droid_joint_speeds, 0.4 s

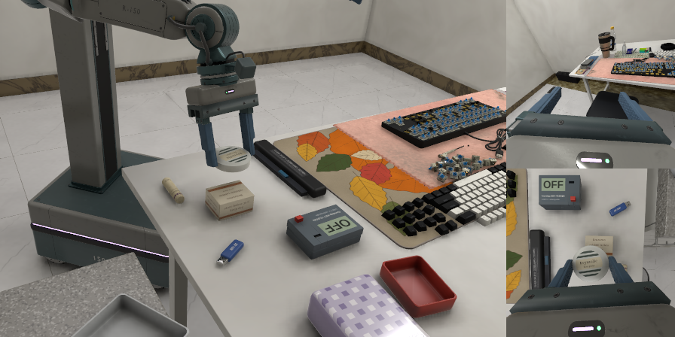R joints 5 42 80 30 -71 -146, 531 -613 835, 27 -21 -94, -63 -78 0, 66. L joints 8 8 96 32 -34 139, 696 246 974, 93 -23 -29, -32 -90 -29, 110. Torso joints 866. Camera 706 -1292 1241, -16 84 -52, 97 24 8

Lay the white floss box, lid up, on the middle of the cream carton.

[0.11, -0.06, -0.30, -0.03, 0.17, -0.13, 0.44, 0.00, 0.00, 0.00, 0.00, 0.00, 0.00, 0.00, 0.000]
